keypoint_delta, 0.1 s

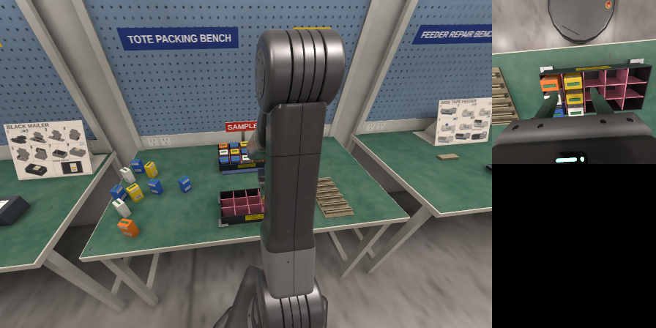R 101 577 513, 0 100 0, -99 0 -14, 62. Base. Camera 727, 0 63 77, 100 0 0

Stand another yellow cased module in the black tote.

R502500500499499500499499500 B496522520
